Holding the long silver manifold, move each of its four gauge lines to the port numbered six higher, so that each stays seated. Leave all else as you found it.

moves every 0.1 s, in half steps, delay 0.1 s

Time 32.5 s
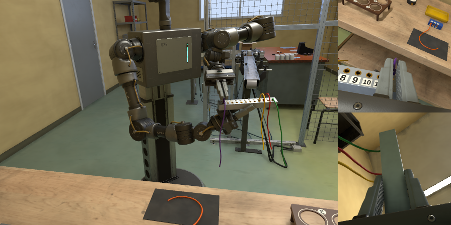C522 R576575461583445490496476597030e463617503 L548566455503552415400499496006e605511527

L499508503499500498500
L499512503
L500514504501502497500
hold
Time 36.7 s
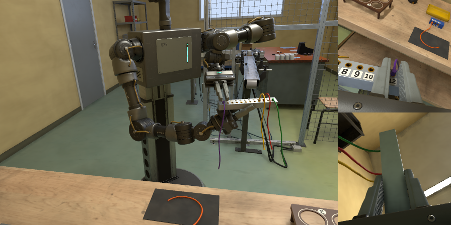C522 R576575461583446489496476597030e463617503 L549567457504552414400499495013e603510527

L523482522504480495500e447414495
L535488515506472494500e430418492
L544492506505466493500e423428492
L548492504504464491500e421436493
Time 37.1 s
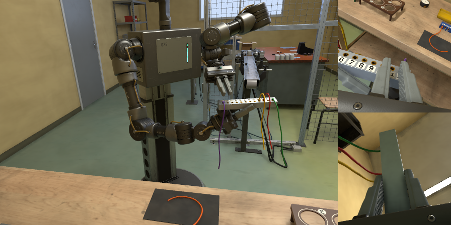C522 R576575461583446489496476597030e463617503 L555564461518554418402502480013e591493525

L549492506506464490500e422446494
L549492506507464492500e427456496
L547494507505462493500e430464497
L547494507505462493500e433472498
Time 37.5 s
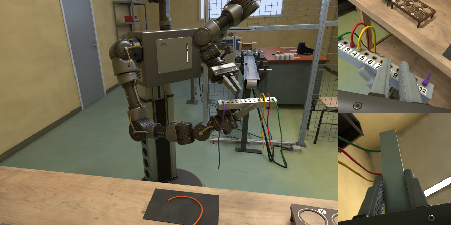C522 R576575461583446489496476597030e463617503 L564563462539555426409508459013e580485525

L544496506505466493500e440480498
L545500503505470493500e448488496
L541510496503476494500e460498494
L536518492503484496500e471506493
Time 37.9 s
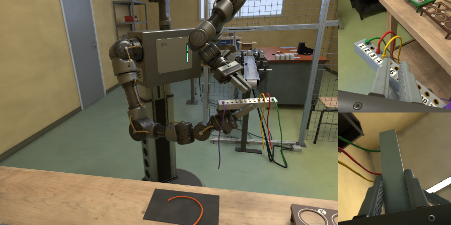C522 R576575461583446489496476597030e463617503 L573562462559554440423514438013e567481524

L527520490e485508494
L518518490
L509512495500500500500
L504504498
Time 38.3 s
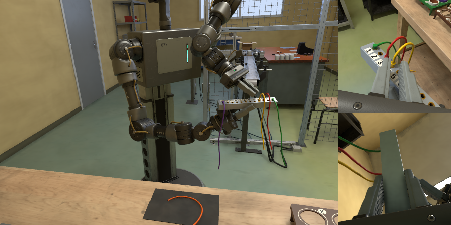C522 R576575461583446489496476597030e463617503 L580566460564554445428516433013e564482523

hold
hold
L502502499
L505506497
L510510493
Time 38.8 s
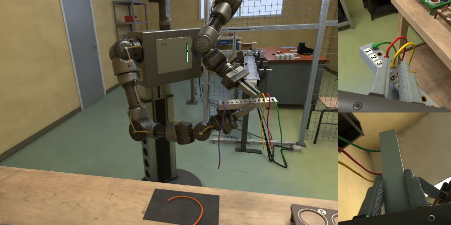C522 R576575461583446489496476597030e463617503 L580567460564554445428516433013e564483522

L513512491
L511510492
L509506495
L504502498
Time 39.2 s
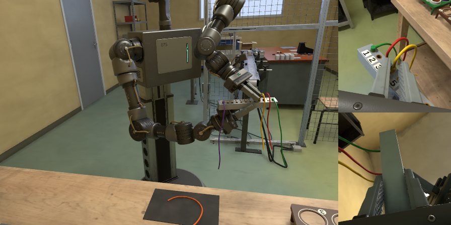C522 R576575461583446489497476597030e463617503 L583570458564554445428516433013e566485521

hold
hold
L498500501500500500486
hold
hold
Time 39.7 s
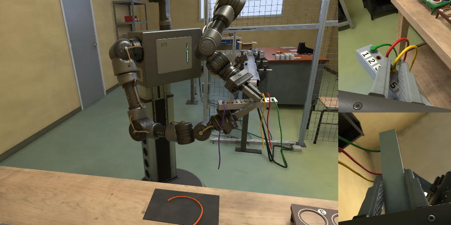C522 R576575461583446489496476597030e463617503 L583570457564554445428516433011e566486521

hold
hold
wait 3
L499494498
L499490498501500497500
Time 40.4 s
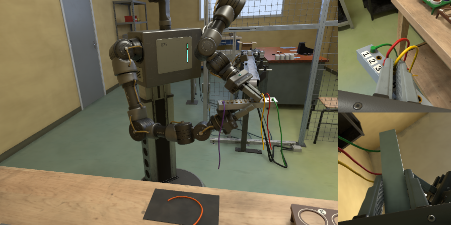C522 R576575461583446489497476597030e463617503 L583570458564554445428516433007e566486521

L501484497
L500480496
L500476496
L501474493
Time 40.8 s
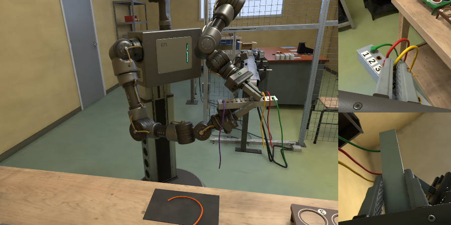C522 R576573461582444489497476597030e464617503 L583568457564554446428518433007e566484522

L501472493
L498482496498502501500
L490490499499506503500
L479496500500512504500
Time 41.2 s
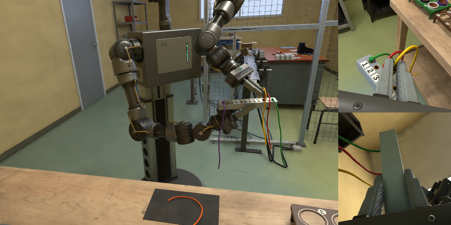C522 R576575461583446489496476597030e463617503 L583564456564554444427517433007e567482523

L461500499501524506500
L447500499500532509500e534490513
L440500498499536510500e551498514
L440500498499536510500e552500513
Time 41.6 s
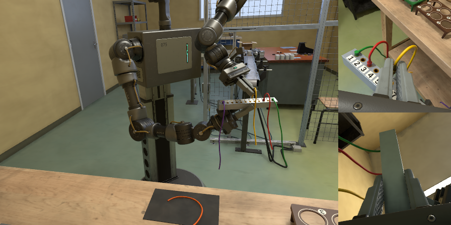C522 R576575461583446489496476597030e463617503 L572564455547557432414512450007e573480526

L440500498499536510500e547498516
L440500498499536512500e545498516
L446506502500532509500
L461510503499524507500
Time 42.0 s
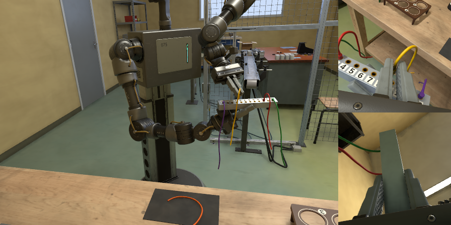C522 R576575461583446489496476597030e463617503 L560564455525559423404506473007e582480529

L477512503500514504500
L490512503
L496508502500502500500
hold
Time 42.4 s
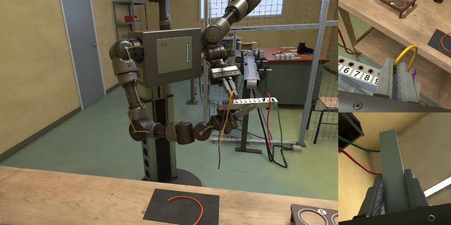C522 R576575461583446489496476597030e463617503 L557566455519559422402504480007e585482529

hold
L501498502
hold
hold
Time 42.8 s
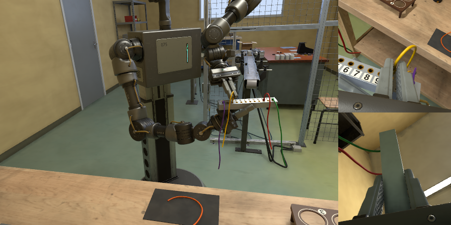C522 R576575461583446489496476597030e463617503 L557566455519559422402504480007e585482529

hold
hold
hold
hold
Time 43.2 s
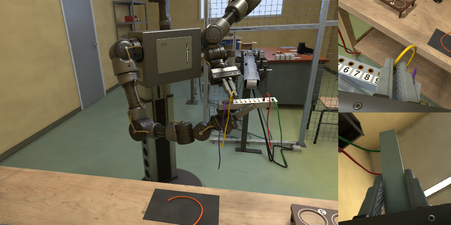C522 R576575461583446489496476597030e463617503 L557566455519559422402504480007e585482529

hold
hold
hold
hold
hold
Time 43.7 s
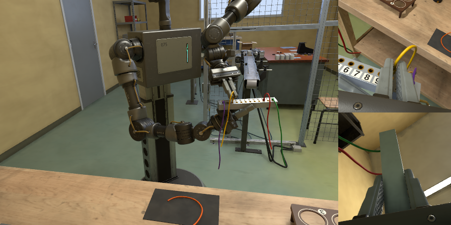C522 R576575461583446489496476597030e463617503 L557566455519559422402504480007e585482529

hold
L499502503
L500504504
L500508504
L499510503
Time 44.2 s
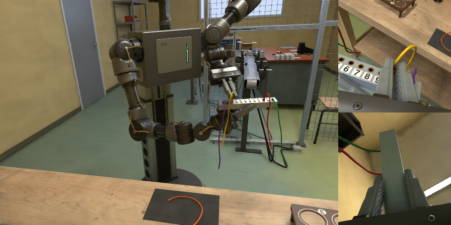C522 R576575461583446489496476597030e463617503 L557567456519559422402504480007e585482529

L497512504
L498512505
hold
L499506503502500499500
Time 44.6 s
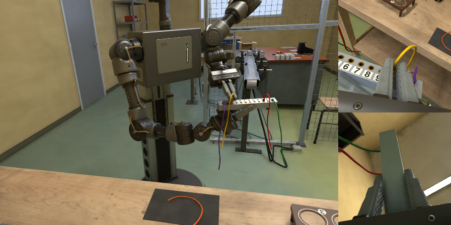C522 R576575461583445489496475597030e463617503 L557569456519559421402504479007e585483528

hold
hold
L500510504
L499518507501502497500
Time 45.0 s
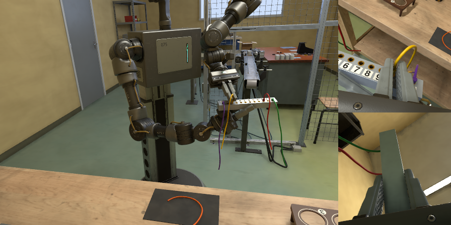C522 R576575461583445489496475597030e463617503 L557569456519559422402504479007e584483528

L499522507
L499524507
L499526507
L499524507
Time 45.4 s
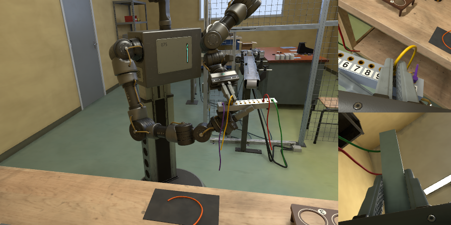C522 R576576461582444489496475597030e463617504 L557572457519558421402505480007e584486526

L499520507
hold
L502508504
L501500502
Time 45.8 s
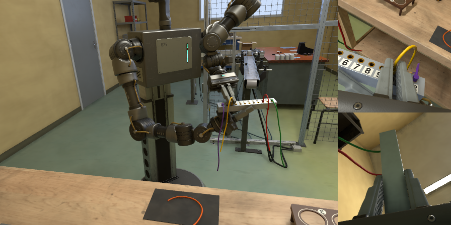C522 R576576461582444489496475597030e463617504 L557572457519557420402505480007e583486526

L502492499505498502500
L502488499504498503500
L501488497502500504500
L501490497
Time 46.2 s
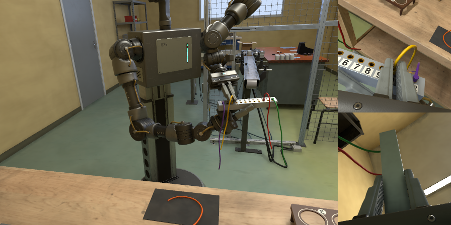C522 R576575461583445489496475597030e463617503 L557570456519559422402505480007e585484527

L502492499499500503500e498492505
L500494500e495492503
Le496496500
hold
